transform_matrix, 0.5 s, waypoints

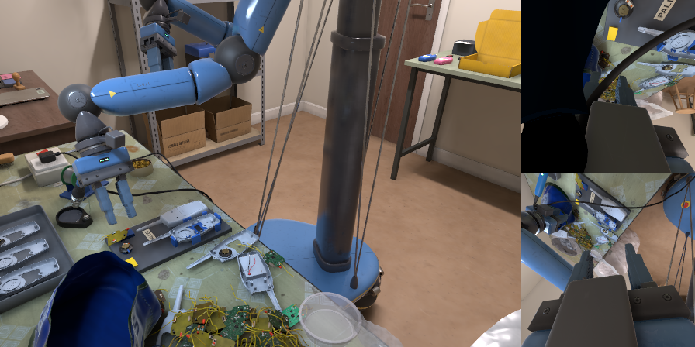R 417 80 302, -6 62 -78, -39 -73 -56, 50. L 486 436 132, -26 44 -86, -86 -52 -1, 27. Base. Camera 301 1057 552, -12 -87 -49, -99 14 0
right matrix: 0.919 -0.390 -0.062 0.417 -0.270 -0.734 0.623 0.080 -0.288 -0.555 -0.780 0.302; gripper: 0.050
left matrix: 0.447 -0.856 -0.258 0.486 -0.732 -0.516 0.444 0.436 -0.514 -0.009 -0.858 0.132; gripper: 0.027
base: 0.000 0.000 0.000

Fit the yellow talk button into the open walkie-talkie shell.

right matrix: 0.895 -0.434 -0.099 0.412 -0.263 -0.694 0.670 0.111 -0.360 -0.574 -0.735 0.306
left matrix: 0.440 -0.859 -0.263 0.488 -0.729 -0.512 0.454 0.438 -0.525 -0.008 -0.851 0.131
